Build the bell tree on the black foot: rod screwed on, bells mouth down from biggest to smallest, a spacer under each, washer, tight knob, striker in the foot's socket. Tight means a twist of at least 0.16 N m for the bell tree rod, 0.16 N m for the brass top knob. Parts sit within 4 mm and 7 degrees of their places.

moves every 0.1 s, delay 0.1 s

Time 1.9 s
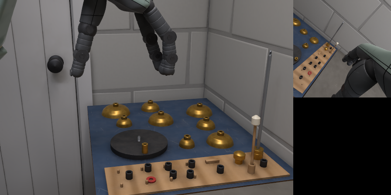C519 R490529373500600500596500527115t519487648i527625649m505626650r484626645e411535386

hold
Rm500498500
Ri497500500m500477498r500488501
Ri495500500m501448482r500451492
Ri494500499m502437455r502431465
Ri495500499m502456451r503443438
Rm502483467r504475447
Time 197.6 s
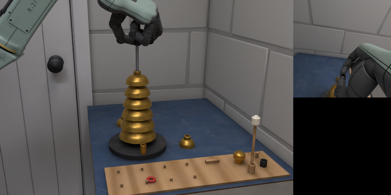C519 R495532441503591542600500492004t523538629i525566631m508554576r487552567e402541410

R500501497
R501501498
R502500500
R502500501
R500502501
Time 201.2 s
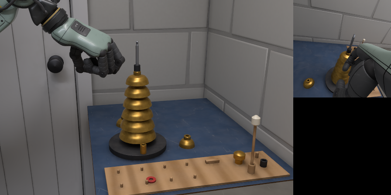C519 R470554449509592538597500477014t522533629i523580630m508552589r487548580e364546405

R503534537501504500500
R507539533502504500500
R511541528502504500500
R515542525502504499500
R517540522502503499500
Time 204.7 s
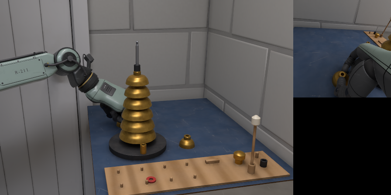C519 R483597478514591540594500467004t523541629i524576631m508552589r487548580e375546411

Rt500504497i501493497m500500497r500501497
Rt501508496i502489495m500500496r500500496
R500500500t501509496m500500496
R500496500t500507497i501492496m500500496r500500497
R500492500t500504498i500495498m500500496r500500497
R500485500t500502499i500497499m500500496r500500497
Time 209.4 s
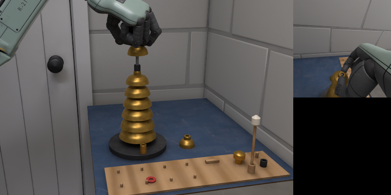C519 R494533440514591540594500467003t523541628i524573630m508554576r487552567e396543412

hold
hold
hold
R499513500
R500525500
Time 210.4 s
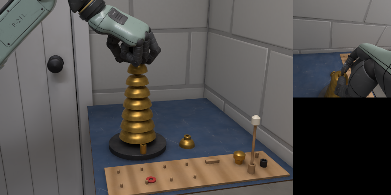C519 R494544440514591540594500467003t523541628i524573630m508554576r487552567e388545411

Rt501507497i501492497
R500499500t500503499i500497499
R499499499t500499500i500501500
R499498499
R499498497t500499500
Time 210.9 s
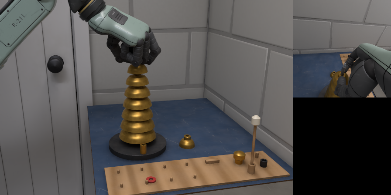C519 R494544440514591540594500466005t523540628i524574631m508554576r487552567e388545411

R498497493t500499500i500501500
R495495487t500497500i500503500
R494493482500499500500t500494500i500504500m500499506r500498505
R497492476499496500500m500499507r500499506
R502491472498492501500i499502500m500500507r500499506
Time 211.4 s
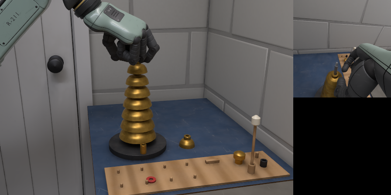C519 R492541433514591540595500468011t523536628i524578630m508553579r487550570e388545409

R510491472497488501500m499500507r500499506
R517493475496485501500m499499506r500499506
R521495479495483501500r500499504
R521496481495483501500m500500502r500499502
R521496483495483500500
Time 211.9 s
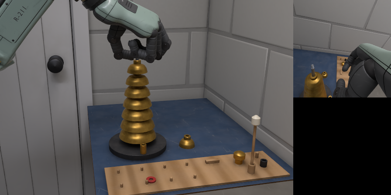C519 R499537419502594535600500494013t523534628i523579630m508552589r487549579e404540403

R522495484495483500500r500500501
R522495485495483499500
R522496485495483499500
R522497485495483499500
R522496485495483498500
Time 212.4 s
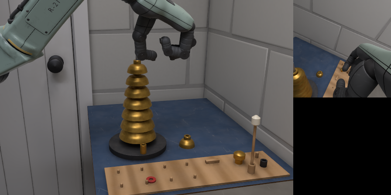C519 R511535410492597525596501528013t523534628i523579630m508552589r487549580e422531396

R522496485496483497500
R521496485496484497500
R521496485496484497500
R522496485496483497500
R522496486496483497500
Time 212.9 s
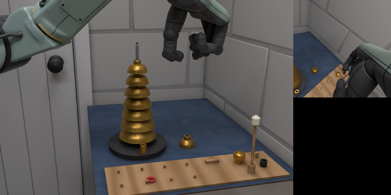C519 R523533401490598514581500558013t523534628i523579630m508552589r487549580e437519389

R522496486496483496500
R521496485496483496500
R521496485497484496500
R520496486497484495500
R518497487497485495500
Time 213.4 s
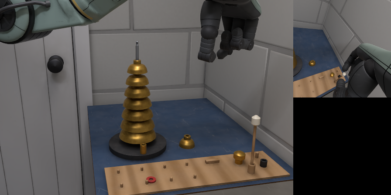C519 R535531392493600505557500582013t523534628i523579630m508552589r487549580e450503384

R515497490498489497500
R511497493499492498500
R505498497499496498500
hold
hold
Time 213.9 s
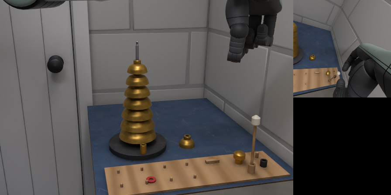C519 R542530388497600501543500590013t523534628i523579630m508552589r487549580e455495381

R500500500
hold
B504500500
B514500500
B528500500
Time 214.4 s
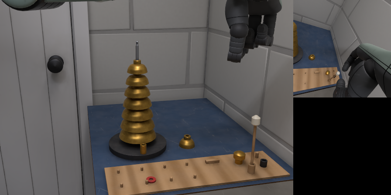C519 R542530388498600501543500590013t523534628i523579630m508552589r487549580e458495382

B539500500
B544500500
B544500500
B538500500
B527500500
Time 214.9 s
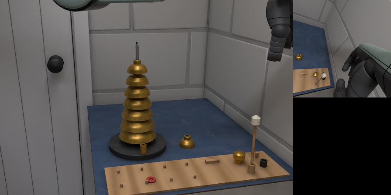C519 R565531394497600501543500590013t523534628i523579630m508552589r487549580e479495388

B513500500
hold
hold
hold
hold
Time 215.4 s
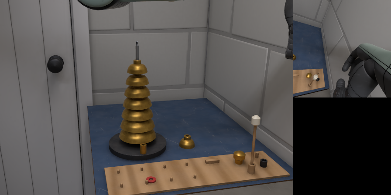C519 R569530395498600501543500590013t523534628i523579630m508552589r487549580e482495389

hold
hold
R499503500e500504500
R499509500e500510500
R500516500e500516500
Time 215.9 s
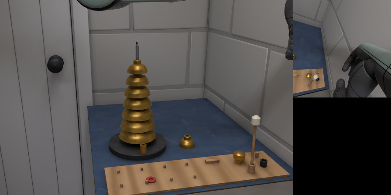C519 R569532395498600501543500590013t523534628i523579630m508552589r487549580e482497389

R501520500e500520500
R501524500e499522500
R500525500e499522500
R499523500e499522500
R499521500e500522500
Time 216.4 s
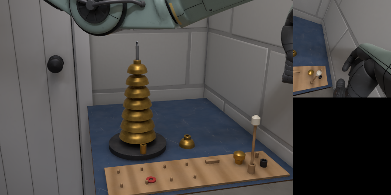C519 R569544395498600501543500590013t523534628i523579630m508552589r487549580e482509389

R500522500e500522500
R500522500e500522500
R500521500e500521500
R500520500e500520500
R500519500e500520500
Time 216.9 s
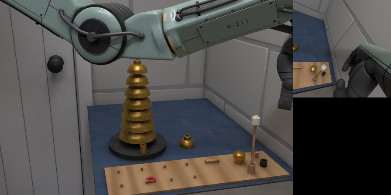C519 R569557395498600501543500590013t523534628i523579630m508552589r487549580e482521389

R500519500e500521500
R500521500e500522500
R500521501e500522500
R500522501e500522500
R499522500e500522500
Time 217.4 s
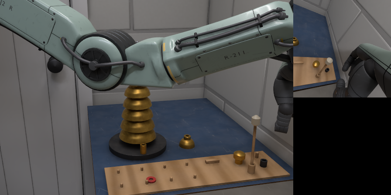C519 R569568395498600501543500590013t523534628i523579630m508552589r487549580e482533389

R499519500e500520500
R500513500e501517500
R500508500e501512500
hold
hold
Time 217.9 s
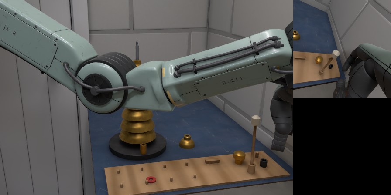C519 R569576395498600501543500590013t523534628i523579630m508552589r487549580e482541389

hold
hold
hold
R501505505500499500500
R501510511500498501500
